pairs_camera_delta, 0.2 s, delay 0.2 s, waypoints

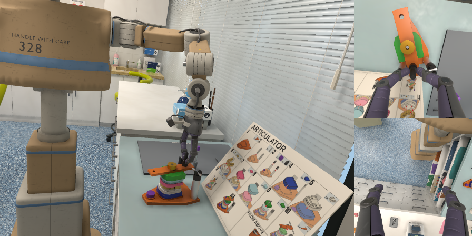R -559 -205 645, -15 94 30, 93 4 36, 126, tips 0 -74 146, 0 74 147. L 30 132 836, -15 94 30, -35 -33 87, 11, tips 0 14 145, 0 -14 146. Base. Camera 509, 15 -94 -30

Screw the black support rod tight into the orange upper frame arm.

R: position x=+0 y=+0 z=+0 rotation rx=-0.1 ry=+0.0 rz=-0.1 | L: position x=-1 y=+0 z=+0 rotation rx=+5.2 ry=-32.0 rz=-10.2 grip=-1 thumb thumb_x=+0 thumb_y=-1 thumb_z=+0 index index_x=+0 index_y=+1 index_z=+0 | base forward=+0 left=+0 turn_left=+0.0
